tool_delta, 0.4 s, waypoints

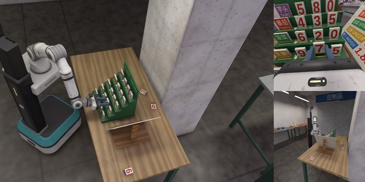R -63 1457 1089, 90 28 32, 34 0 -94, 37. Base. Camera 1572, 9 77 64, 99 -11 0

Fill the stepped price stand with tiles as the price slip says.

R488500504500500500464 B500500500
